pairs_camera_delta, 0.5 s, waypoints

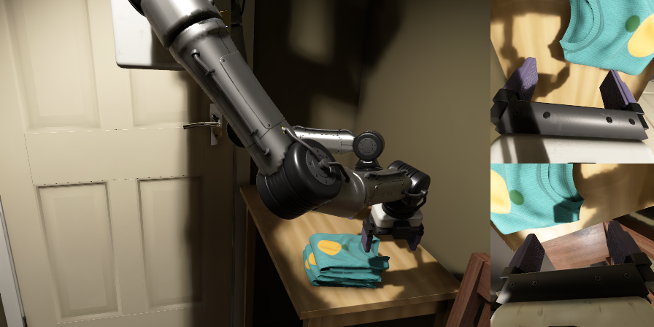R 326 178 992, 0 80 59, 100 -3 3, 94. L 318 126 1126, 3 99 13, -100 4 -6, 94. Base. Camera 1438, 2 -93 -37

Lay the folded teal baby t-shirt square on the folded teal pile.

R: position x=-26 y=-43 z=-93 rotation rx=-3.0 ry=+5.8 rz=-8.9 | L: position x=-33 y=-94 z=+35 rotation rx=+3.2 ry=+1.8 rz=-10.1 | base forward=+0 left=+0 turn_left=+0.0
